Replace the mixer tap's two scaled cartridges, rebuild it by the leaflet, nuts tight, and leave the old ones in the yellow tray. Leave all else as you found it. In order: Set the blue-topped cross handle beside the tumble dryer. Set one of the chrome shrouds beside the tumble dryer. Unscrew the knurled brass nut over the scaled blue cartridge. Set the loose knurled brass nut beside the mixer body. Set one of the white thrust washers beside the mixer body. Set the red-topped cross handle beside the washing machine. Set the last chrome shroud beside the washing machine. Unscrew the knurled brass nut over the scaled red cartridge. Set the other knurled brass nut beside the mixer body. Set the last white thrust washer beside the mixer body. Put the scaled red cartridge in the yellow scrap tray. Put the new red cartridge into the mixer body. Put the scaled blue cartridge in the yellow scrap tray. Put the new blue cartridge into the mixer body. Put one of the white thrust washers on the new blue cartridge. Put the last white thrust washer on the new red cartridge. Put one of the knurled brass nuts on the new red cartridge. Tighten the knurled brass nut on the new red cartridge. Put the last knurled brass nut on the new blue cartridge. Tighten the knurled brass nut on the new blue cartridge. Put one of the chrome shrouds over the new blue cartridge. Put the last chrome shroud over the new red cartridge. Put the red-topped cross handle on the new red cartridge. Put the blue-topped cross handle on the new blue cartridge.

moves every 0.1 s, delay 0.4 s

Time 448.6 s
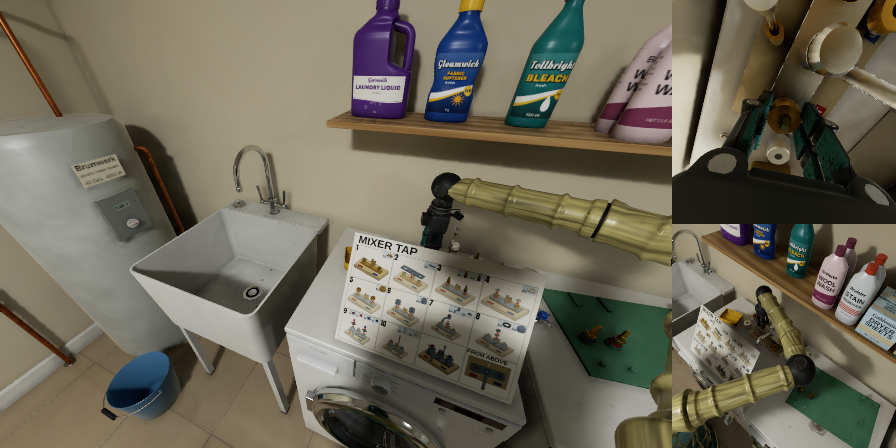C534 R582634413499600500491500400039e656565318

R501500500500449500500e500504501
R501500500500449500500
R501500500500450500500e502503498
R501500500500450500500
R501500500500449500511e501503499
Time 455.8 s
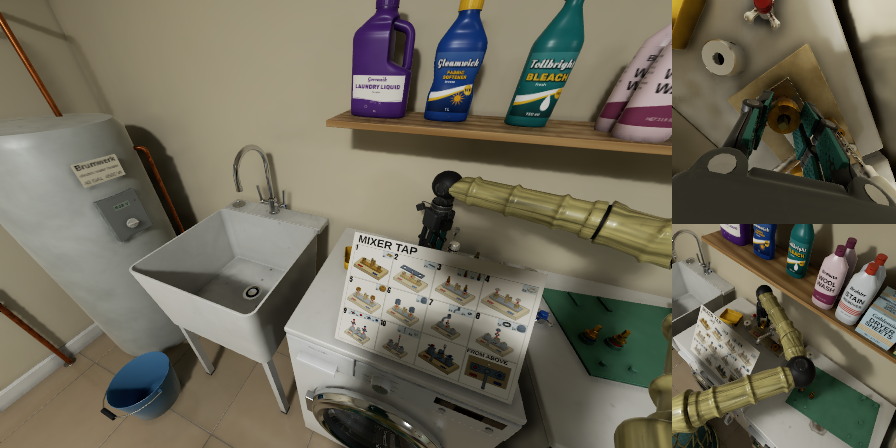C534 R582633413499600500593500536038e656567317

R499466499500503499500e499492500
R498470498500509499500e498491501
R497479497500522500500e499494500
R497489496500534500500
R497495495500541500500
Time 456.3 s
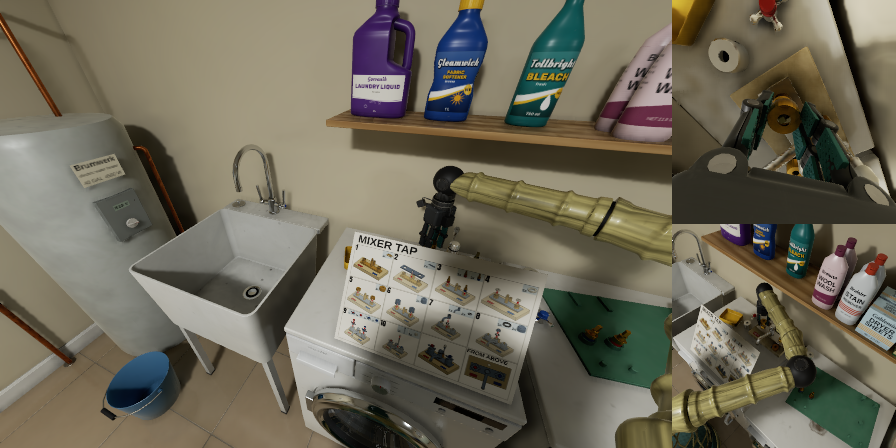C534 R582628413500600500593500538038e656565317

R497497495500544500500
R497500494500545500500e501498498
R497501494500545500500e502502498
R497502494500545500500e501502499
R496501495500545500500e501498498
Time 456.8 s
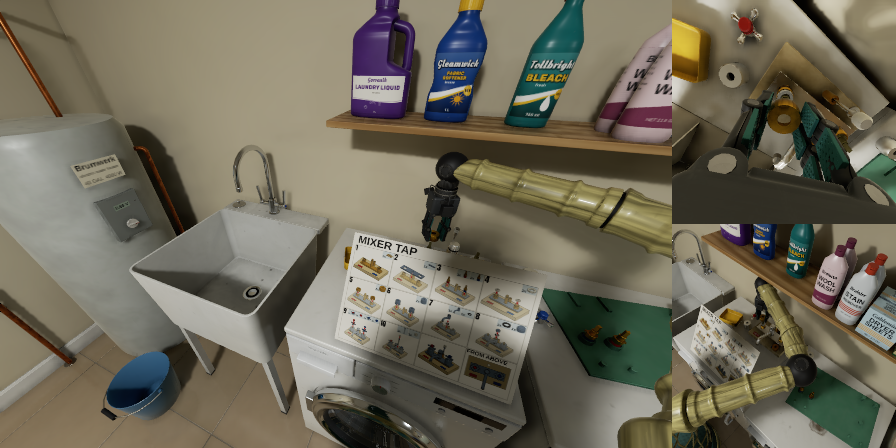C534 R581618411500600500600500491038e656562316

R496501495500545500500e501498498
R497501494500544500500e501498498
R497503494500545500500e501498498
R497503495500545500500e501498498
R496502495500545500500e501500499
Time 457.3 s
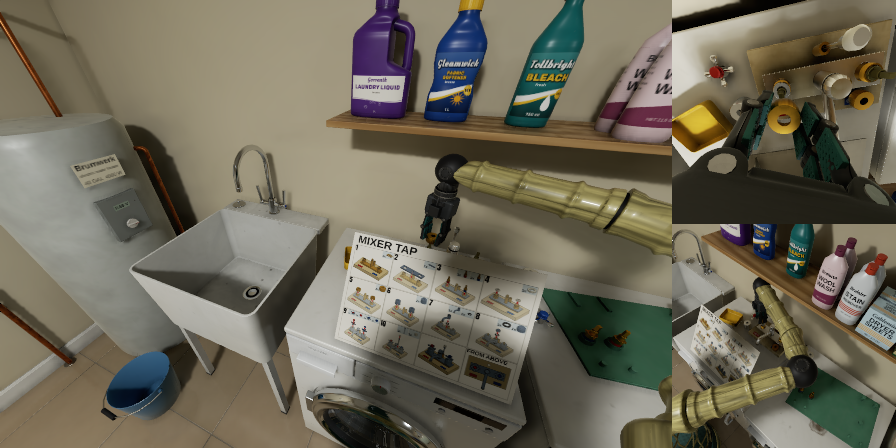C534 R580619408500600500553500415038e657561315

R496502494500545499500e501500499
R497503494500545499500e501498498
R497504494500545500500e501499498
R497503495500545500500e501498498
R496504495500545500500e501500499
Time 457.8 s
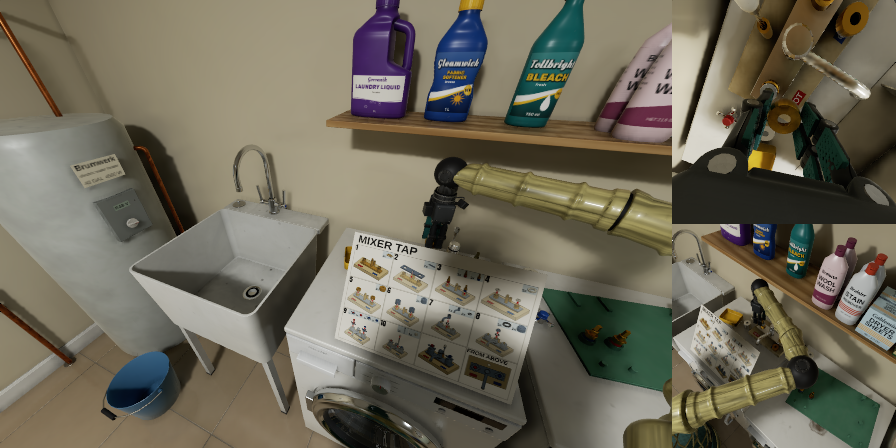C534 R578621405500600500480500402038e657561314

R496505494500545500500e501501499
R497507494500545500500e501499498
R497509495500545500500e501501499
R497512495500543500500
R497521495500534500500
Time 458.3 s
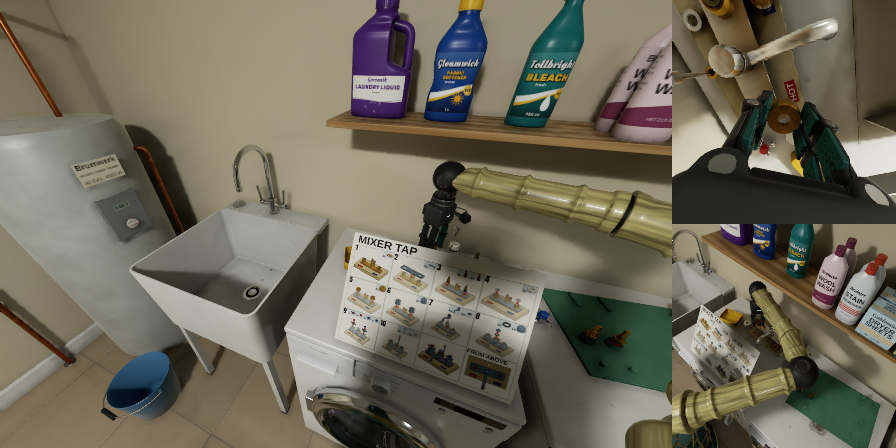C534 R577623403500600500414500450038e658560313

R498528497500523500500
R499533498500512500500
R499533500e500512503
R500523499e500511502
R500511500
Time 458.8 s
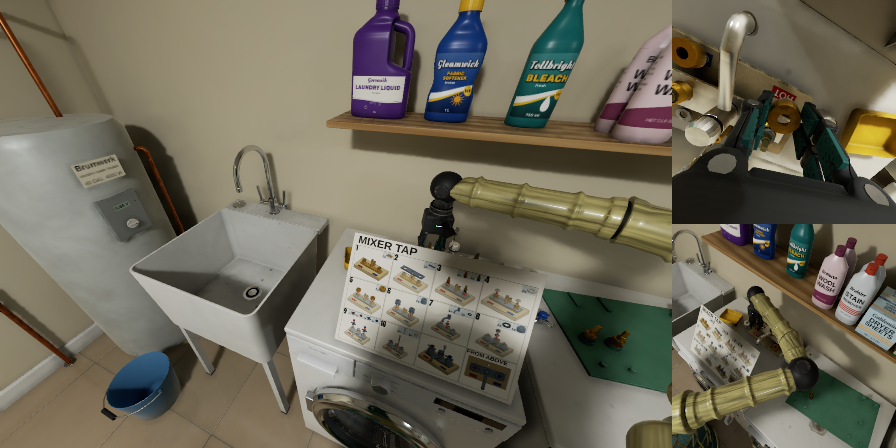C534 R576630400500600500403500525038e658561313

R499503499
R499501499501501499515
R499501500
R499500500500500500500
hold
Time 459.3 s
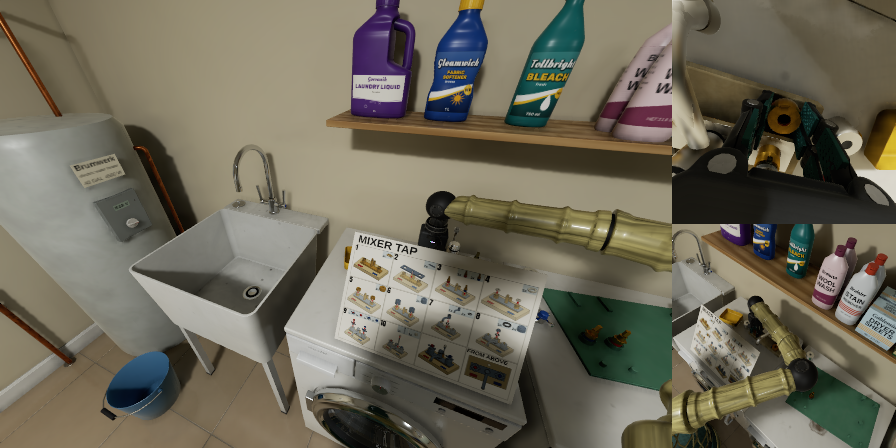C534 R576644400500600500406500535038e658565314

R500499500
hold
hold
hold
R499486499
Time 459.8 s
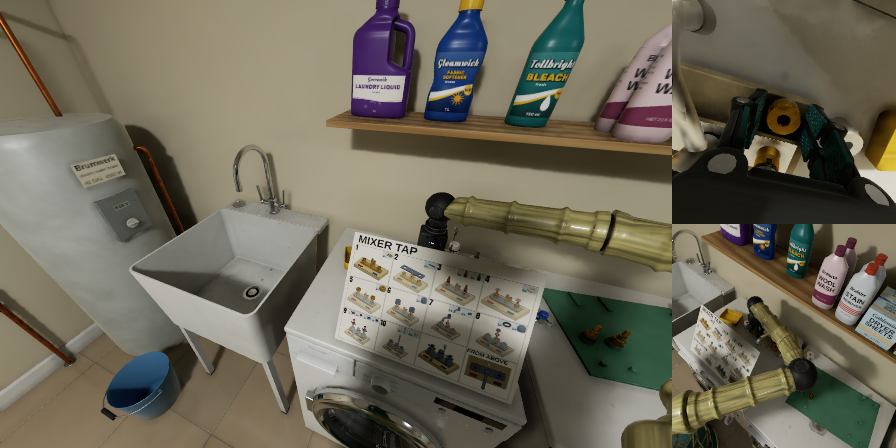C534 R576644400500600500407500536054e658565314

R499471500500499500497
R500459503500495500497e500488497
R503455507499488500493e499489499
R507462514499476500500e497491502
R510472521500464500495e495493505
R511482523500460500500e493496508
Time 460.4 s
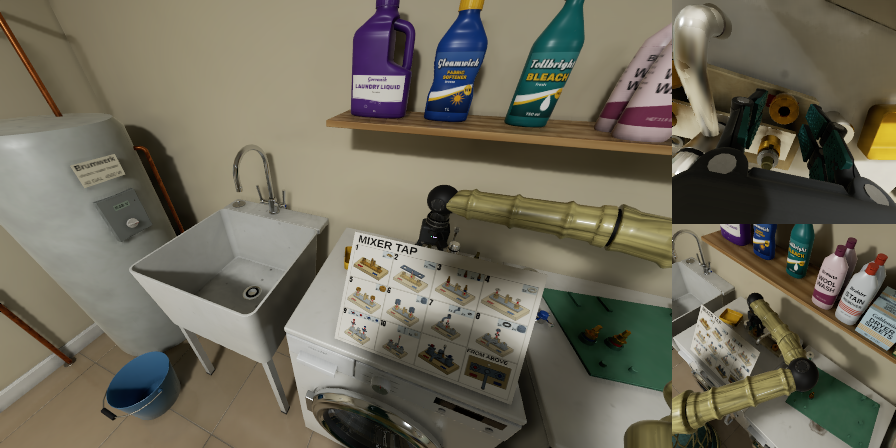C534 R576636400500600500406500534051e658563313

R510489522500462500500e493498509
R507501515500472499500e495501507
R504510508500484499500e497504505
R501509503
R500502501501498500500
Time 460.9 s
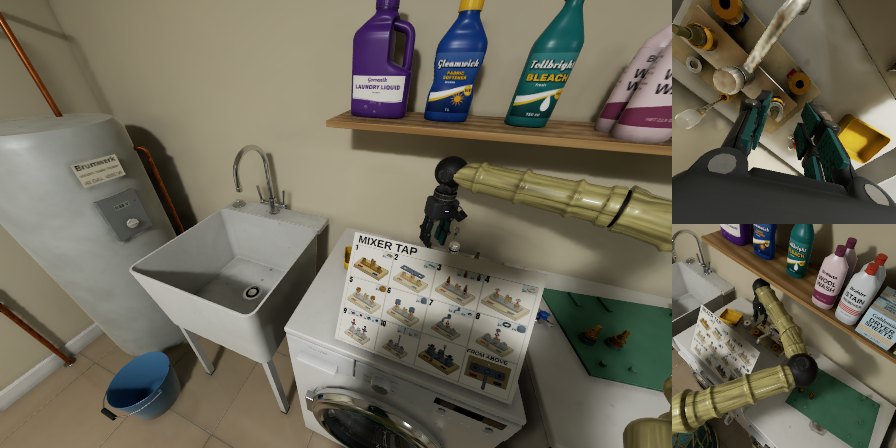C534 R581620410499600500404499473041e656559316

hold
hold
R499509500500501500500
R499518501
R499523500
